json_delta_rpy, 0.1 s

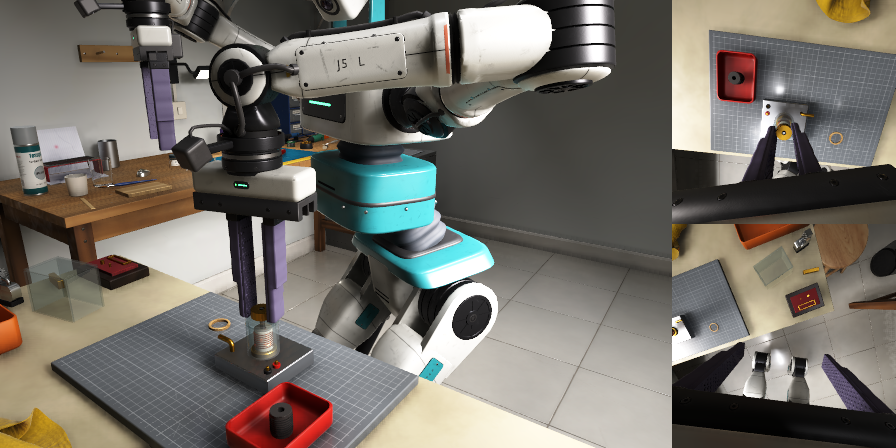R 440 20 249, 0 0 -100, 0 -100 0, 128. L 387 373 92, 0 0 -100, 68 -74 0, 25. Base. Camera 528 885 364, -40 -86 -31, -91 42 -1

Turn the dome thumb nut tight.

{"left": {"rotation": {"roll": 0.0, "pitch": 0.0, "yaw": -12.8}, "grip": 0.00}}
